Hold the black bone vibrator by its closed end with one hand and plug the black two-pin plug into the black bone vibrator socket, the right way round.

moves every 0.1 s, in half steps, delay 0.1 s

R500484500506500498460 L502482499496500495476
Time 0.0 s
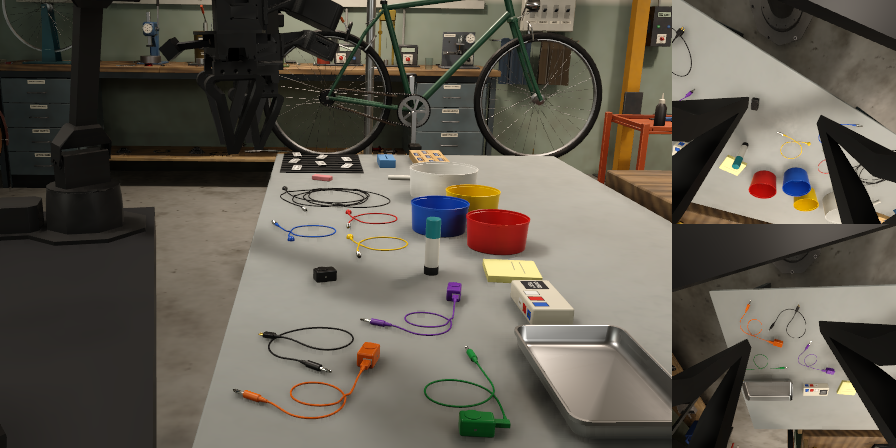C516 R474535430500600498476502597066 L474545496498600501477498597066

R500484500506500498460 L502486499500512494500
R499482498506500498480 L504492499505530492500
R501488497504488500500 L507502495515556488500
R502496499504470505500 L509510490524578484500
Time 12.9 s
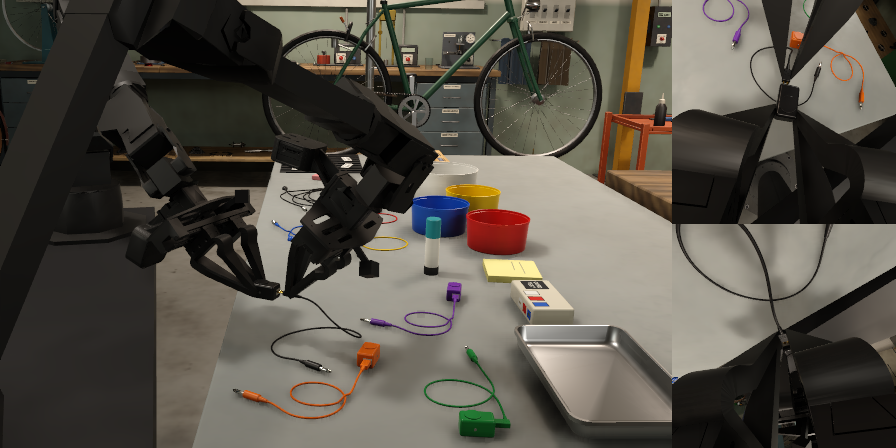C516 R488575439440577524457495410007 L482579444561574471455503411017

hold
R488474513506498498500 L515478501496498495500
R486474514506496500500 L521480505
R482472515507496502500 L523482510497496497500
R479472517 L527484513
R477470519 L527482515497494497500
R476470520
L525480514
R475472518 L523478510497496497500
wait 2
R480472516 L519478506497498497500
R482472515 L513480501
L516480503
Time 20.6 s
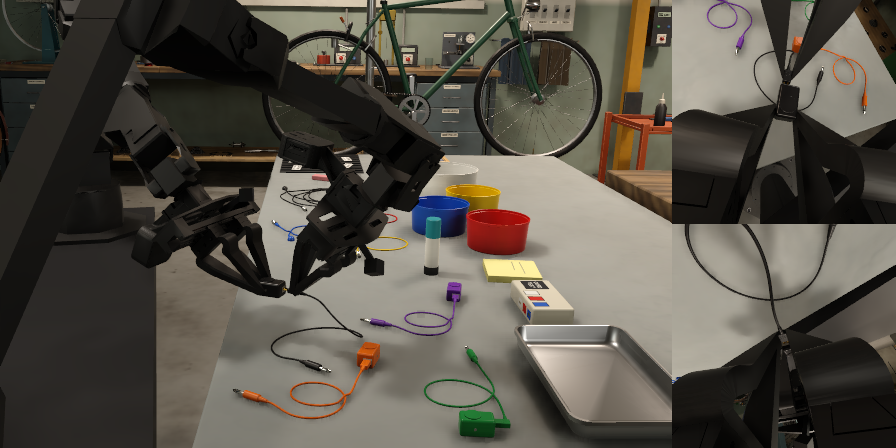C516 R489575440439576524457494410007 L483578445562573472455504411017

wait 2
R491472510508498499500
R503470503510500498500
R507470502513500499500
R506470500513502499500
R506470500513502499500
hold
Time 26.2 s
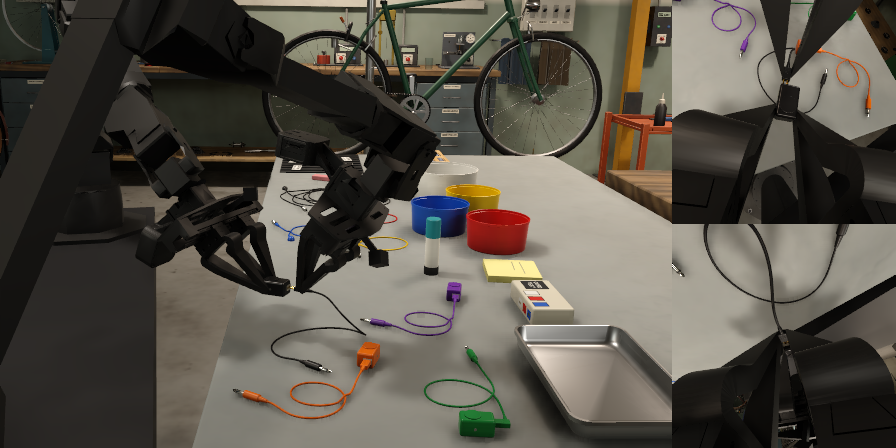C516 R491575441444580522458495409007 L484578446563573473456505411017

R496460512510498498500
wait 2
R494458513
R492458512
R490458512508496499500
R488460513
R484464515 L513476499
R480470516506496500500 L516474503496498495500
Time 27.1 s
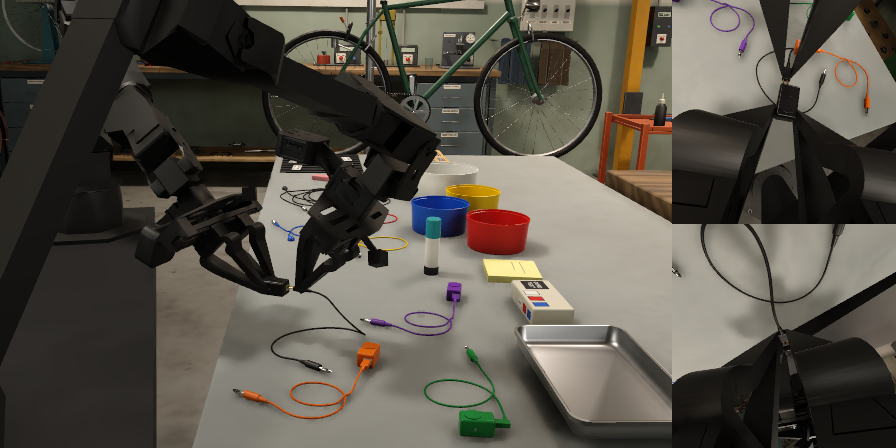C516 R491574440444580521458494409007 L484578446563573472455505411017

R475472518506494500500 L520472507
R473472519 L525472510496496495500
R473472519 L526474512
hold
L528474513
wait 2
R474472516 L528472513496496495500
R470472516507494502500 L531472514
R460468519507492502500 L536470516495496493500
R445464525508488503500 L542468516
R433462532509486507500 L548466518495494491500
R417458540512484508500 L553464521495494491500
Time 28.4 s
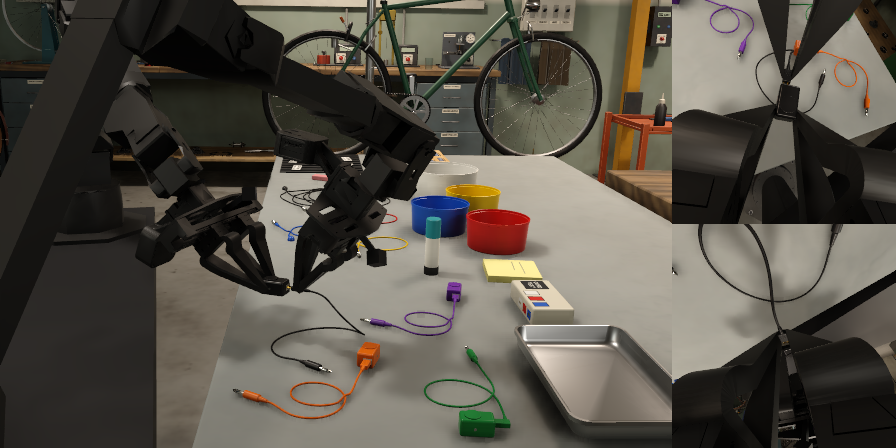C516 R490574440443580520459494409007 L484578445563572472455505411017

R403454548512482510500 L561460526494492489500
R390452553512478510500 L568458532
R386452554513478512500
L568456534
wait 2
R420460543511484507500 L549462522495494491500
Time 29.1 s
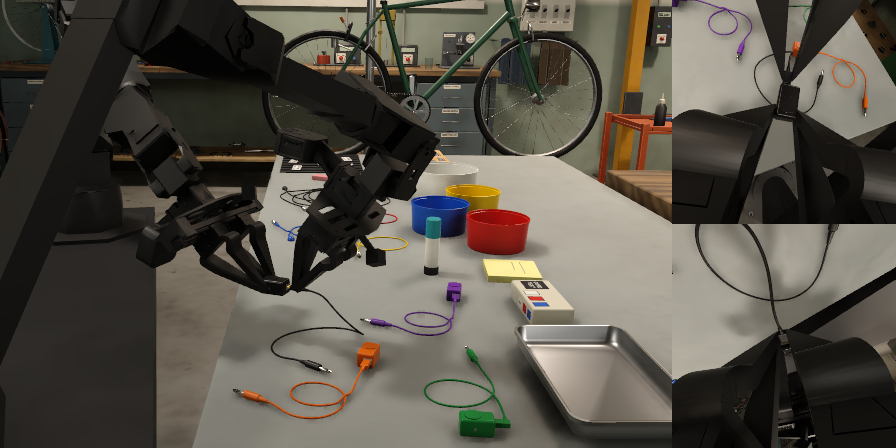C516 R490574440442579520459493409007 L484578445564572471454505411017

R451466529510490503500 L530468510495496493500
R470470522509494501500 L520470503496498495500
R480474516506496500500 L515472499
R484474515 L512472498494500496500
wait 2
R462470525509492501500 L526470505495498493500
R439464536510488505500 L539466513495496491500
R411458547512484508500 L555462520
R385454559513478512500 L568458528494494489500
R362448565515474516500 L582452535493492488500
R342444573517470517500 L592450544492490486500
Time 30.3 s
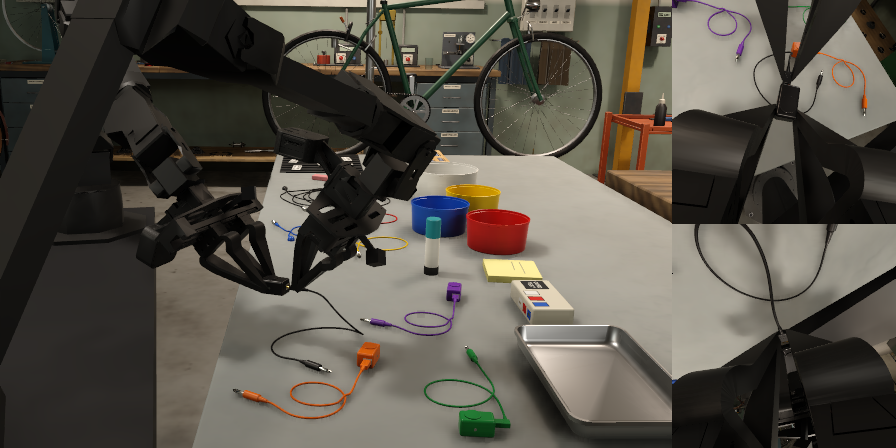C516 R490574440442579519460493409007 L484578445564571471453506412017

R326442577518468519500 L601446552492488486500
R312442580519464521500 L605446556492486486500
R310442579 L603446557
R502480506505500496500 L502472495495500498500
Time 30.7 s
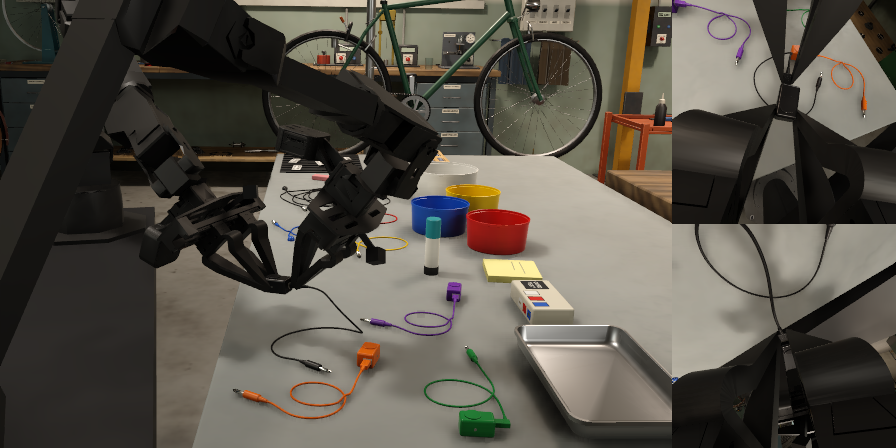C516 R490573440441578521459493409007 L485577445564571470453506412017

R500482504
hold
L501472491
hold
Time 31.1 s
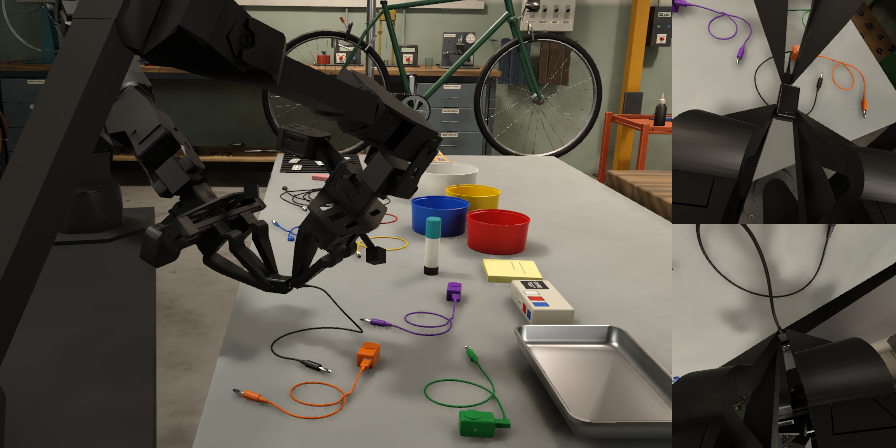C516 R490573440441578521459493409007 L485577445564571471453506412017

R503480501
R508482499503500497500 L499472487
R514482497502502495500 L497474486
R517482494 L494474485
R521484492
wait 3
R511482496503502497517 L499472487
R504482500503500497500 L502472489
R501482502 L505472490
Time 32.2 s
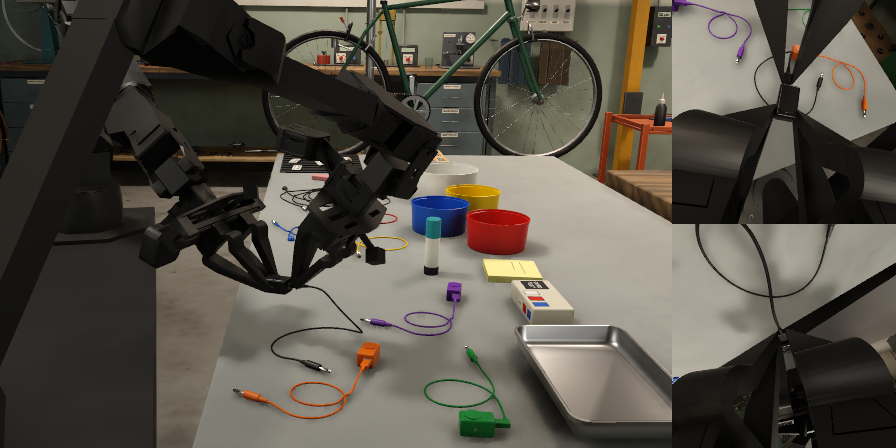C516 R490573440441578521459493409023 L485577445564571471453506412017

R497480503 L505470490
hold
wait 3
R516460498
R538436492
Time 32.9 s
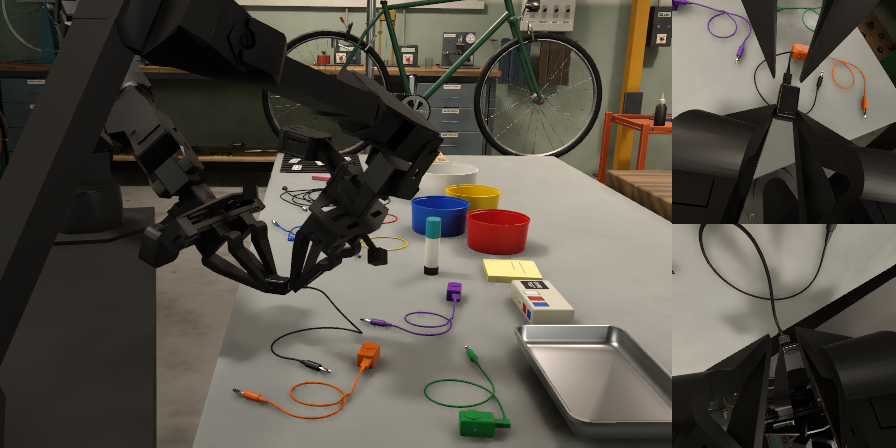C516 R490573440441578521459493409024 L485578445564571471453506412017

R564404482
R582384473 L506470493
R577386471 L506472511493500498500
R558400474503502497500 L507476536493500503500
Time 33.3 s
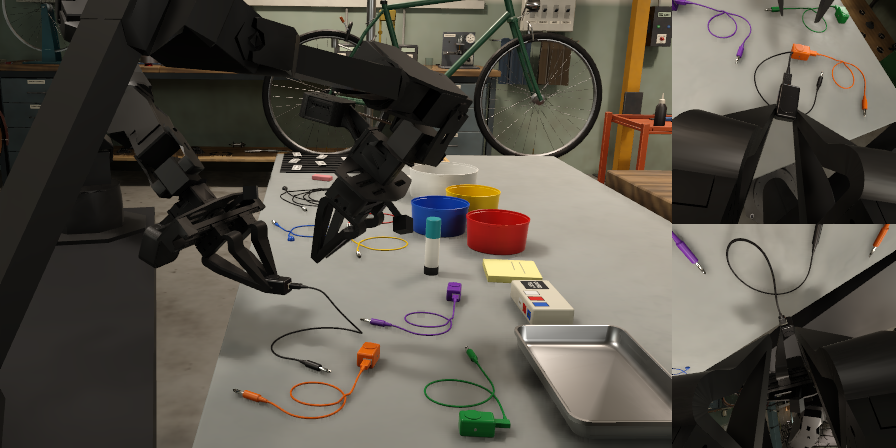C516 R498562437441578520460493409024 L485578445564571471453506412017

R535428485 L509490569490498508500
R517452494 L514500589488494509500
L516516577489494506500
L510528550493496503500
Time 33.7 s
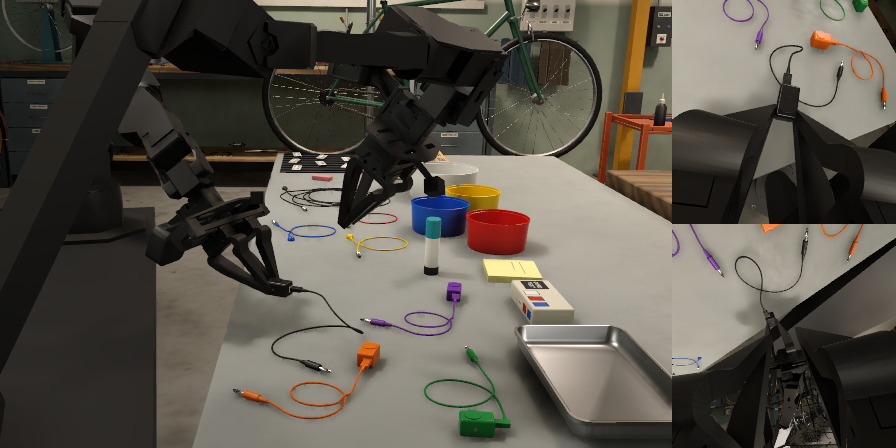C516 R503553434441578520459493409024 L485583457560575470454501411017

R505482502503502497500 L503520520
L501510504
L502508499
L504508499
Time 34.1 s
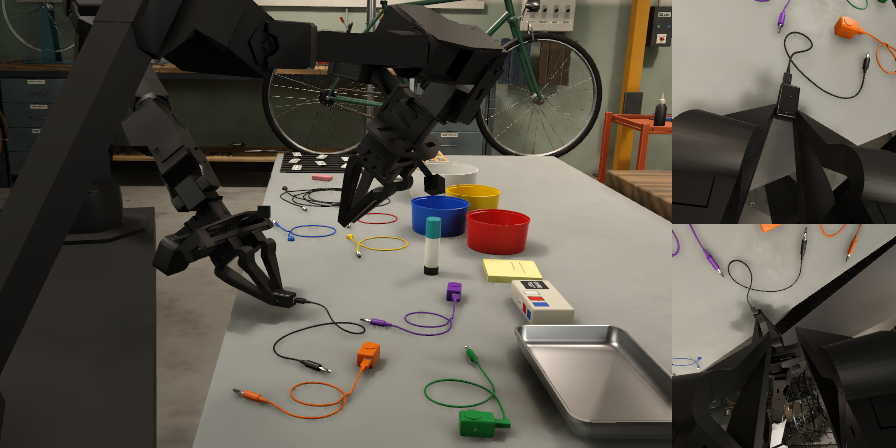C516 R503553434441578520459492409024 L485587459559574469455499411017

L504502499
hold
hold
L504492499
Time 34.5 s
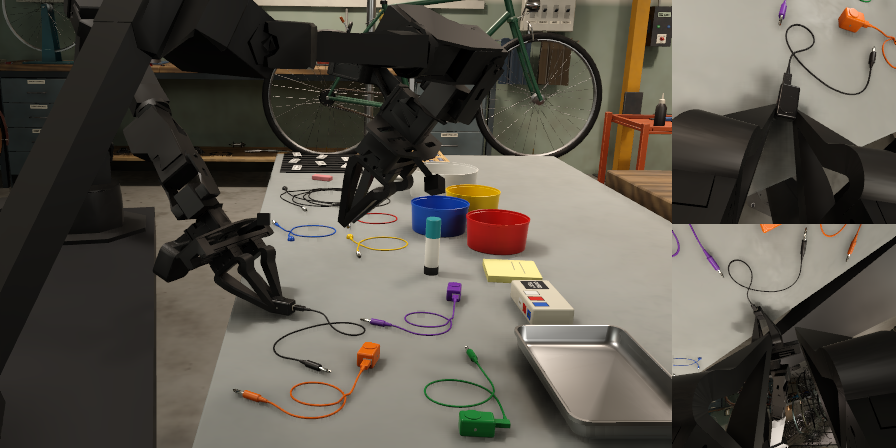C516 R503553434441578520459492409024 L485589459559574469454500411017

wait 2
L504496499
L504500500
L504504500
L504506500
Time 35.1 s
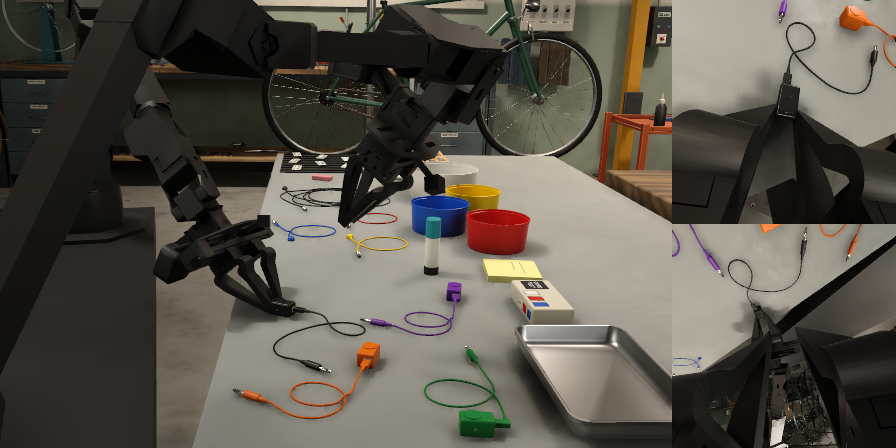C516 R503553434441578520459492409024 L486590459560574469454500411017

hold
hold
hold
hold
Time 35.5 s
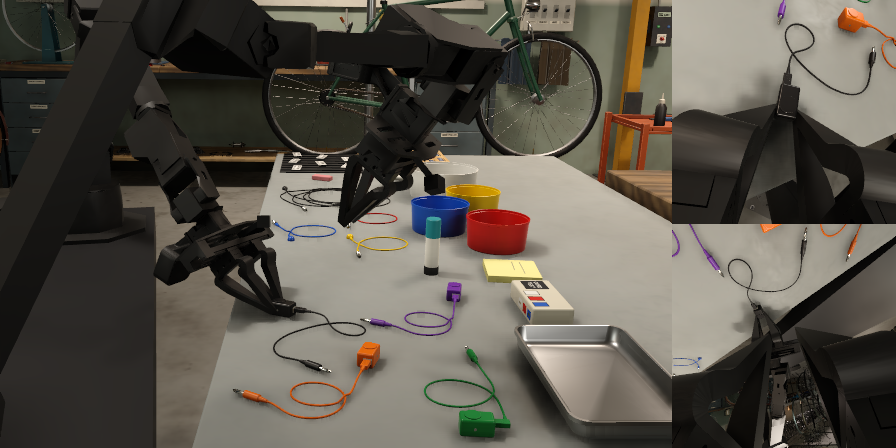C516 R503553434441578520459492409024 L486590459560573469454499411017

L503490497497500499519
L505478490497500497500
L505474490496500495500
hold
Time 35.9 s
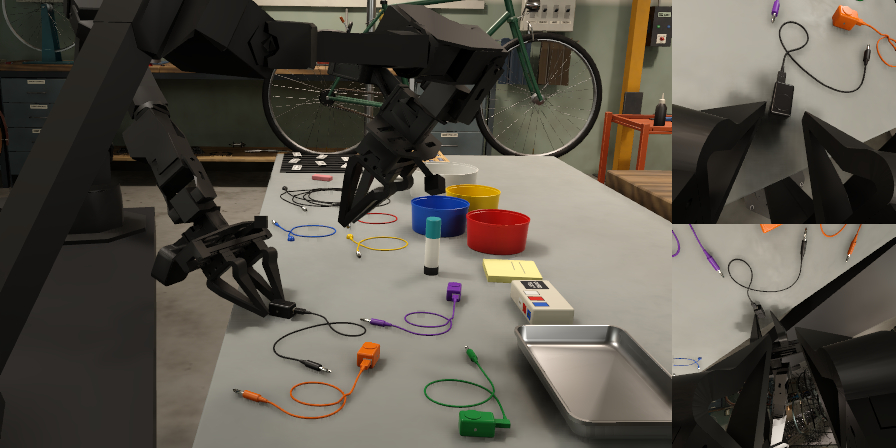C516 R503553434441578520459492409024 L485590458560573468453499412036

hold
hold
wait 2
L502452499
L492428507
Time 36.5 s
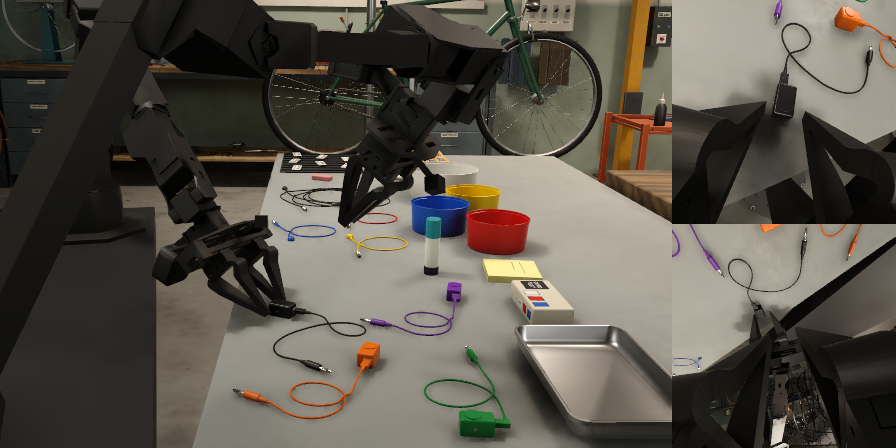C516 R503553434441578520459492409024 L485590458560573468454500411036

L479390512
L467364515493500494500
L460368513
L461388510493502498500
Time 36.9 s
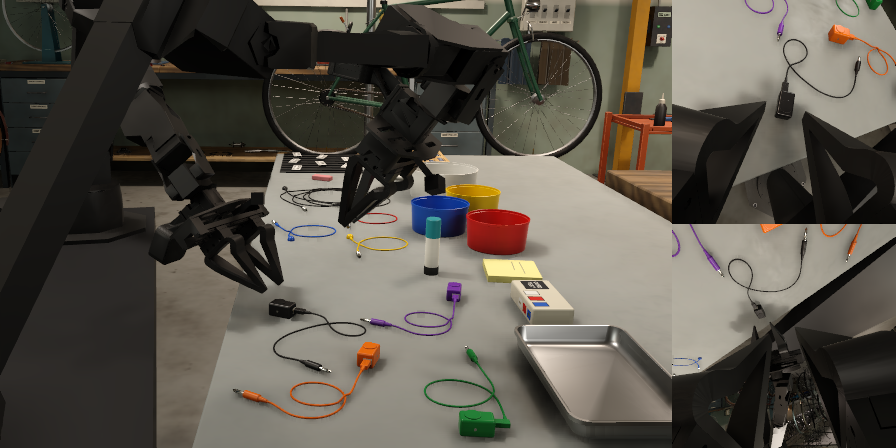C516 R503553434441578520459492409024 L484581461561573469454501411036

L472420506
hold
hold
hold
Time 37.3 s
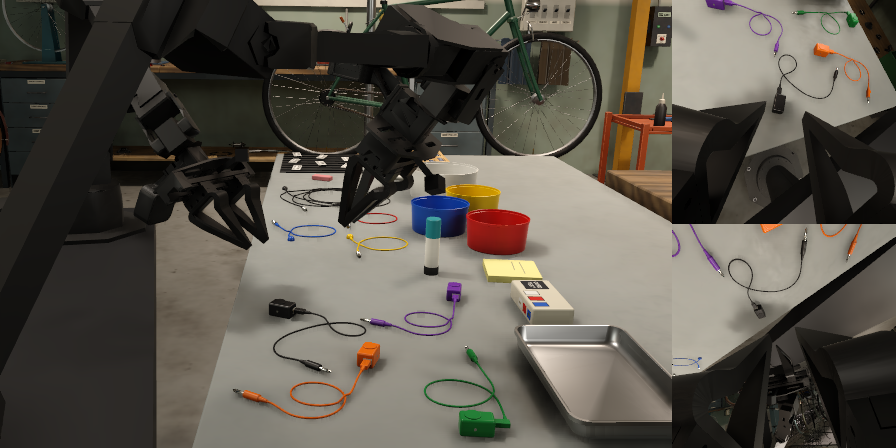C516 R503553434441578520459492409024 L479570463560573469454500411036

hold
hold
hold
hold
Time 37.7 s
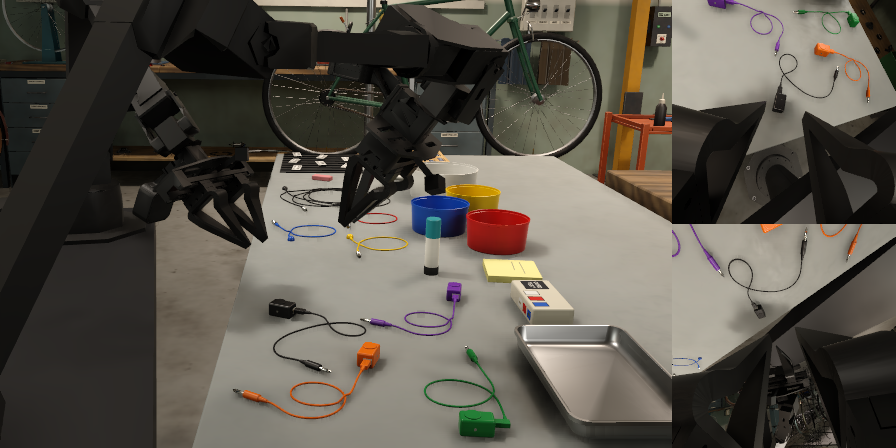C516 R503553434441578520459492409024 L479570463560574469454500411036

hold
hold
hold
hold
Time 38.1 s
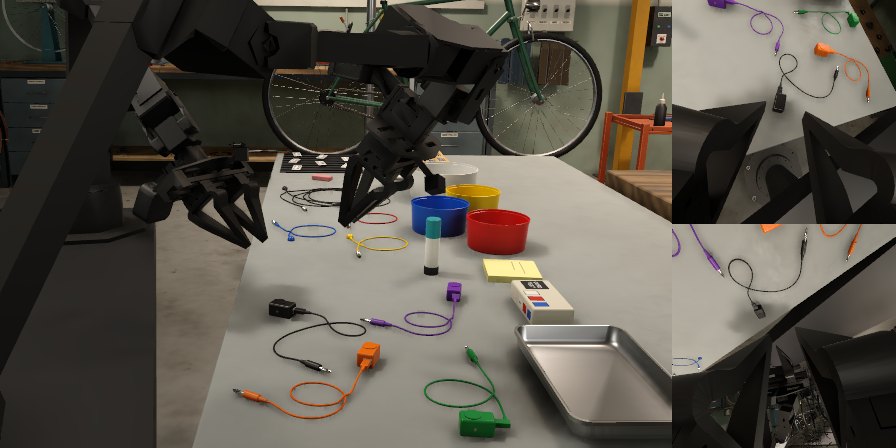C516 R503553434441578520459492409024 L479570463560574469454500411036

hold
hold
hold
L498468494
done
